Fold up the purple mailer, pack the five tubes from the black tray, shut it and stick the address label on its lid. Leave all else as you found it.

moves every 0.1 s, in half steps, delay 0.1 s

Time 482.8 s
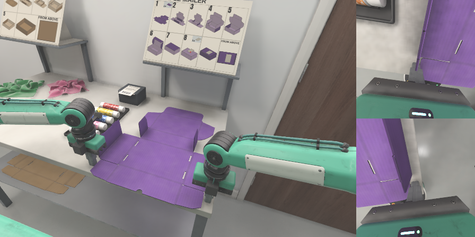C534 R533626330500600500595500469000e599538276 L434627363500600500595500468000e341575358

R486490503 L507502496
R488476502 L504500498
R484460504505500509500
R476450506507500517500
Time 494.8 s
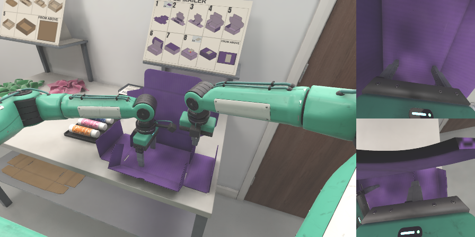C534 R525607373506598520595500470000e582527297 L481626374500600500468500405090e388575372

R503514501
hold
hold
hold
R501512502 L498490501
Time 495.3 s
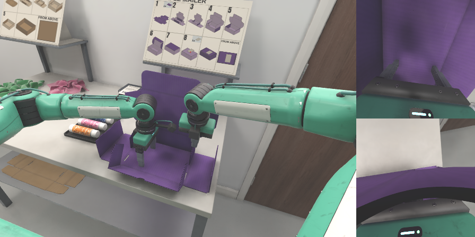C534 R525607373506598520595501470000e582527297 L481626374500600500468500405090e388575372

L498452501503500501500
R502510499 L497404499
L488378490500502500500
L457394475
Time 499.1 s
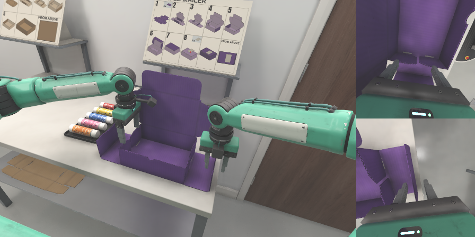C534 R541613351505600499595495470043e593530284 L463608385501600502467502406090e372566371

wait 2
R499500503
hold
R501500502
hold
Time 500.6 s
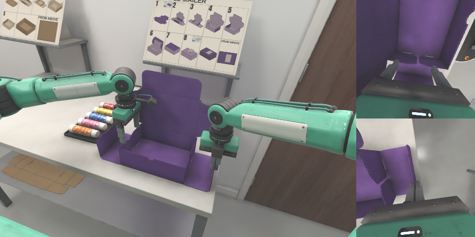C534 R541613352504600499595496469002e593531284 L464608385501600501467502406090e372566371

hold
R500492500497500495500
R496474500495500487500
R488458502494500480500
R478450505493498479500
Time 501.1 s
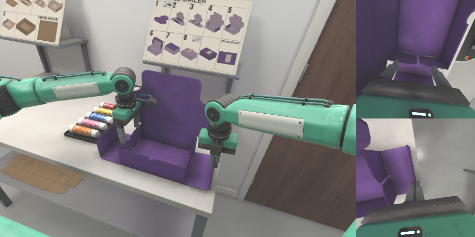C534 R540609352511599496594488469002e590527287 L463608385501600502467502406090e372566371

R466448509492498477500
R456448512492498477500e434452551
R447454515493498479500e424456554
R440462519495498478500
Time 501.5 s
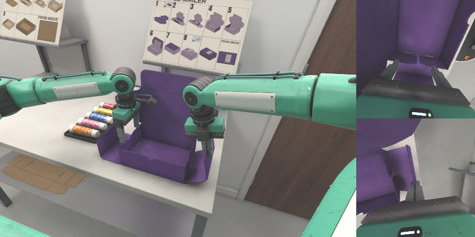C534 R532598355529595490590469470002e576517297 L463608385501600502467502406090e372566371

R437472518495498478500
R439482517496498480500
R450490513497498486500
R466496509498498492500
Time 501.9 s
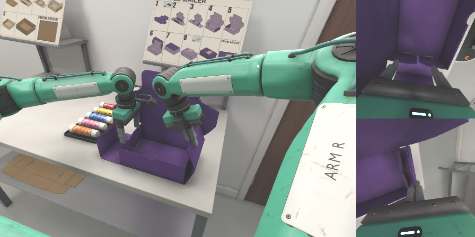C534 R520594359543589485584454472002e560513308 L464608385501600501467502406090e372567371

R480500504500498496500
hold
hold
hold
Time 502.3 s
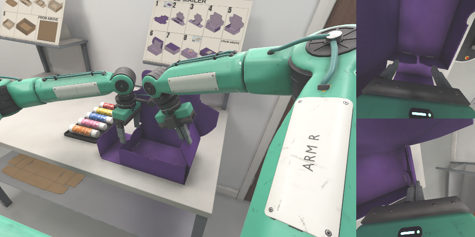C534 R518594359545588484583452472002e557513310 L464608385501600501467502406090e372567371

R497500499501496502540 L498524496
R497500499501496502540
R500500500503498501540
R501500502503500501524
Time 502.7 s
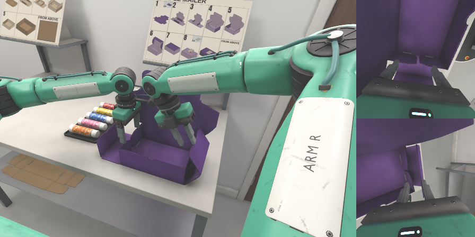C534 R517594359545588485584453473043e557513310 L464608385501600501467502406090e372567371

hold
R500500500
R505490497502500508500
R514474492507500521500e548492463
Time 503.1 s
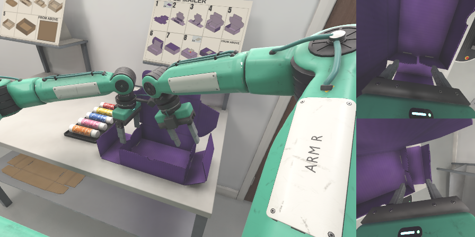C534 R517593359543589486585455472058e559513309 L464608385501600501467502406090e372567371

R532460483510500536500e587496433
R548454475513500550500e619514405
R566464467511500555500e632538386
R580480459508500553500e624558379
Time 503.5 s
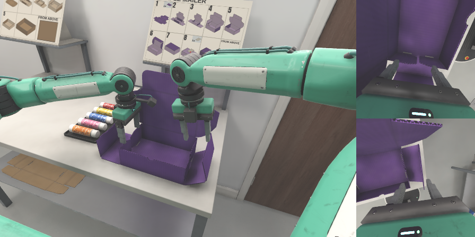C534 R527584354511599495594488470058e582515289 L464608385501600501467502406090e372566371

R586496457505500547500e609570381
R587506456504500546500e590576384
R577530461501498540500e567576405
R557564472497498533500e544572438
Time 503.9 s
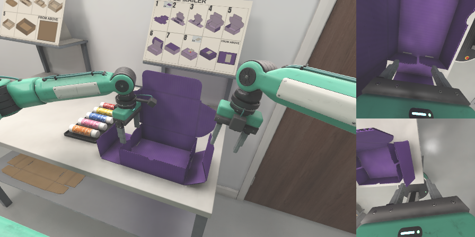C534 R545586345477597499593522470058e602531265 L464608385501600501467502406090e372567371

R537590485493498524500e527562470
R523604492493496517500e515556494
R504594498493496513500e506540511
R479570507495496512500
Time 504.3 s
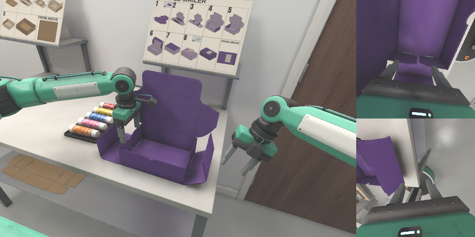C534 R550609342461592493589535471058e606543261 L464608385501600502467502406090e372567371

R456534515493496513500
R445498516491494516500
R440476519490494519500
R438470520489492517500e477494555
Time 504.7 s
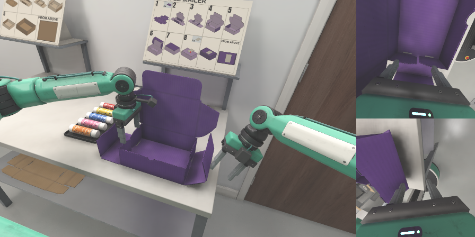C534 R540609345452587486586543472058e604546270 L464608385501600501467502406090e372567371

R435476519487492514500
R432480521484492508500
R435490519487494505500
R441498518
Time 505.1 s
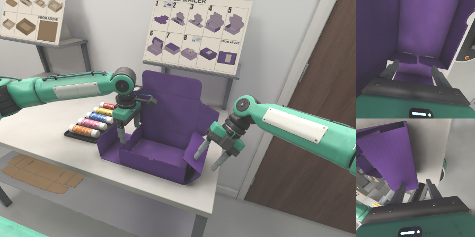C534 R527605350447581475584547473058e597544283 L464608385501600501467502406090e372566371

R448506517499500498500e474494541
R449516516499500494500e471490543
R456524515497500486500
R467530511493500474500
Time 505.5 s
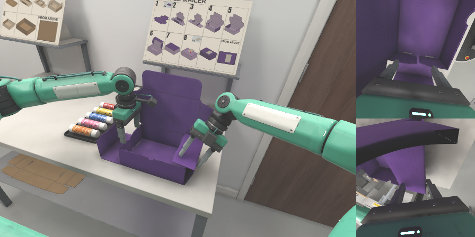C534 R516608353451583473587541472058e591543292 L464608385501600501467502406090e372567371

R479532507491500466500
R488532502488500461500
R497528499487500459500e443468551
R506524499488500461500
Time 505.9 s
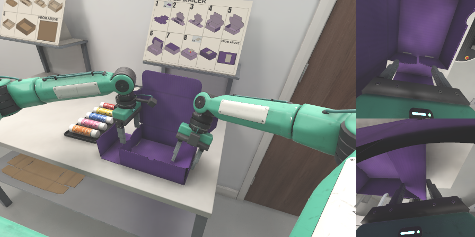C534 R514614354476590465594514470059e580536303 L464608385501600501467501406090e372567371

R508518498491500471500
hold
R504504500500500496500
hold
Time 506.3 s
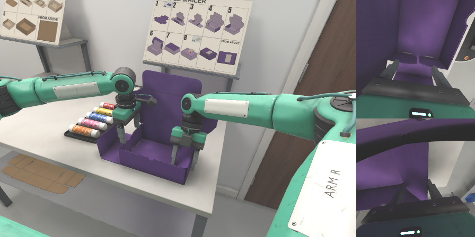C534 R515616354487591461595500469058e575534307 L464608385501600501467501406090e372567371

R502500499
hold
R505502497500500500460
R517504493500500500460
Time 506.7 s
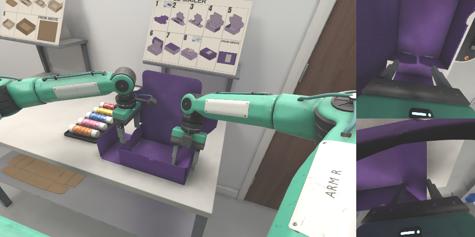C534 R515616354488592462595500469055e576534307 L464608385501600501467501406090e372567371

R523508492499500498460
R520510494499500498475
R513514495
R507518496
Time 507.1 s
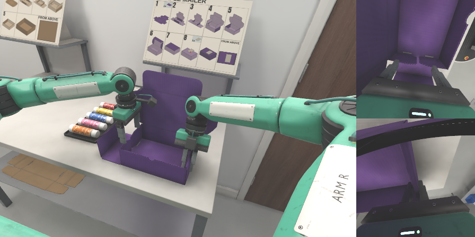C534 R518618353487592462595501469014e578535305 L464608385501600501467501406090e372567371

R505526497
R504536498
R504544498e496516509
R501544497e491518514
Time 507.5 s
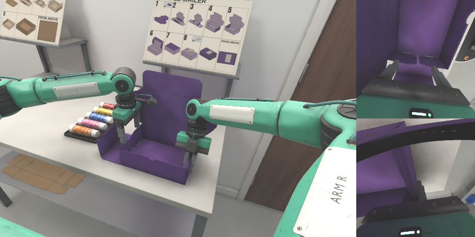C534 R519621353487592462595500469010e578537306 L464608385501600501467501406090e372567371

R501540497497498499497e496518509
R502536495494498501506
R500532491489500501500
hold
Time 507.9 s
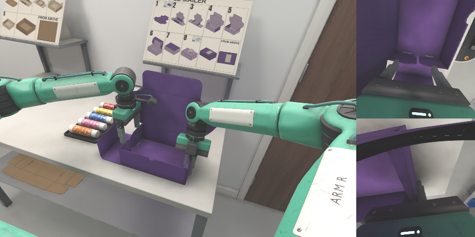C534 R519623353489593466595501469009e578537306 L464608385501600501467501406090e372567371

hold
hold
hold
L489492492499498503460
L482464487497492504460
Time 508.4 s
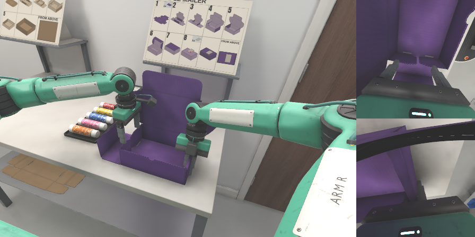C534 R519623354489594467595500469010e578537305 L463607384501600500467501406077e372566371

L473448487497470499467
L464454492496444497500e467476493
L462476497495432498500
L464490501495430498500
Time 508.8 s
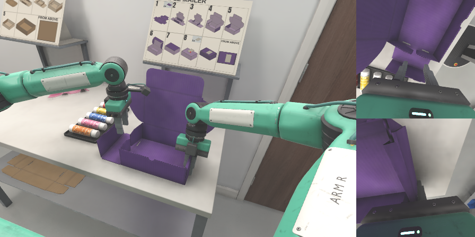C534 R519623354489594467595500469009e578537305 L456599383502600499502499400044e365562369

L467500502495430498500
L467502502495430498500
L468502504495430498500
L466502504496430497500e463498486
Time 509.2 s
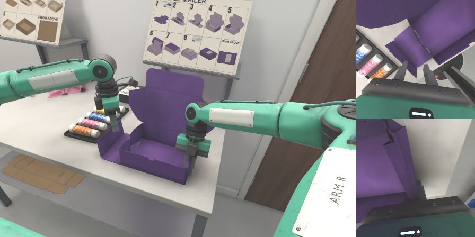C534 R519623354489594467595500469009e579537305 L449599383505600497552495415044e357564367

L468504504496430497500
L468510504495432498500
L470528503495432498500
L474544502497436499500
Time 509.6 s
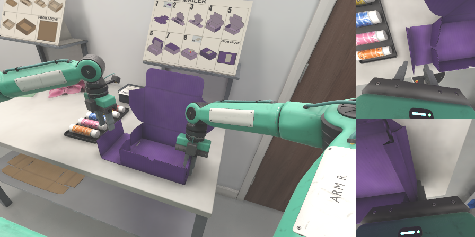C534 R519623354489594467595500469009e578536305 L442601384508600497588492453044e349565363

L488560502497460499500
L500568500
L504546500500498500500
hold
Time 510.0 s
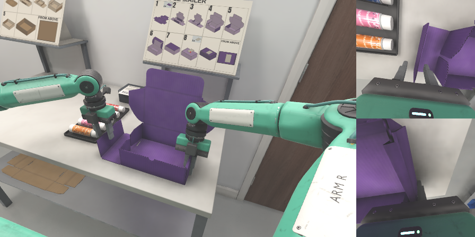C534 R519623354489594467595500469009e579536305 L440614384508600497595491469044e346571362

R499528489
L502500499
hold
hold
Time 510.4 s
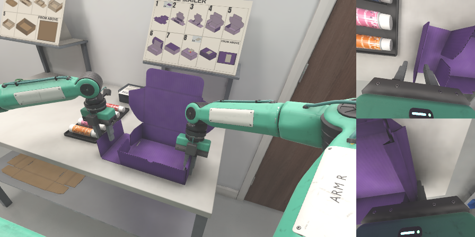C534 R519623354489594467595500469009e578536305 L440614384509600498595491469044e346571362

hold
L504502503
hold
hold
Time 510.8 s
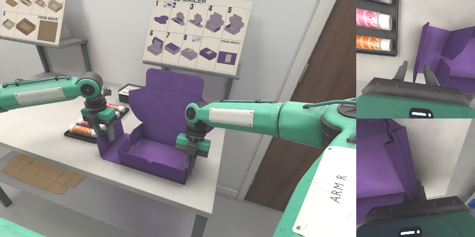C534 R519623354489594467595500469009e578536305 L440614384509600498595491469044e347571362

L500500500
hold
hold
hold
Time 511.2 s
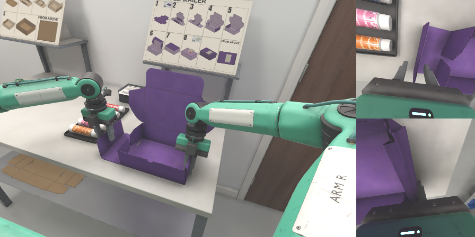C534 R519623354489594467595500469009e578536305 L440614384509600498595491469044e347571362

L500500500500500500460
L500500500500500500460
L503500501500500500460
L503500501
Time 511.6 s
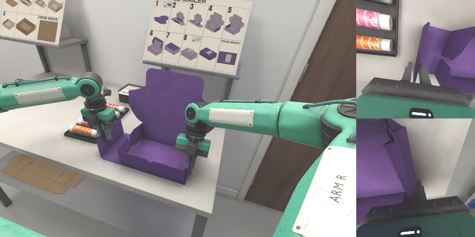C534 R519623354489594467595500469009e578536305 L440614384509600498595491469003e347571362

hold
hold
hold
hold
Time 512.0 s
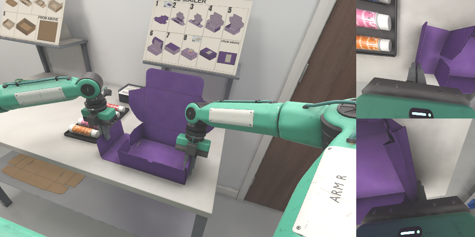C534 R519623354489594467595500469009e578536305 L441614384509600497594490469003e347571362

L502490499501498506500e511484508
L506474499504498516500
L516460496508500523500
L525450491508500528500
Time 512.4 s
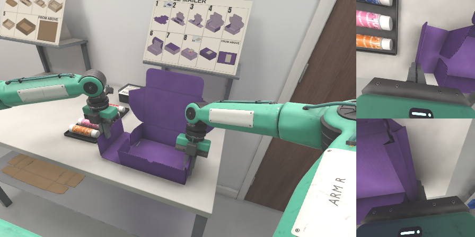C534 R519623354489594467595501469009e579537305 L442609383500600500595500469003e352566365

Re492524518 L536448487509500529500e579430528
L546448484509500529500e588408525
L558454481509500529500e598400518
L564464479509500529500e614404509
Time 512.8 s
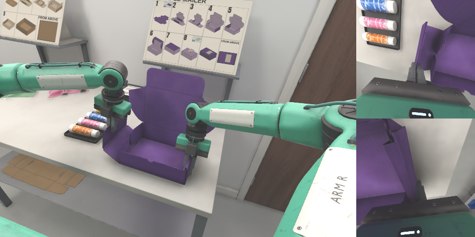C534 R519623354489594467595500469009e579537305 L451598380476597507592525470003e372548370

L566472479511500528500e614408498
L560482481509500525500e607416488
L549492485508500519500e589436484
L534496491506500511500e560460486
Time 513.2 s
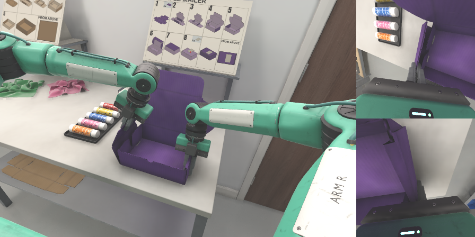C534 R519623354489594467595500469009e578537305 L463594376457589513585545472003e395531368

L520500496505500504500e534480491
hold
L503500501
hold
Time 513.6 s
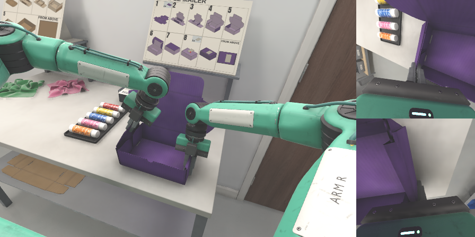C534 R519623354489594467595500469009e578537305 L465594376455588514584547473003e399528367

hold
L503500501502500499540
L503500501502500499540
L501500502502502499540
L500500500502502499526
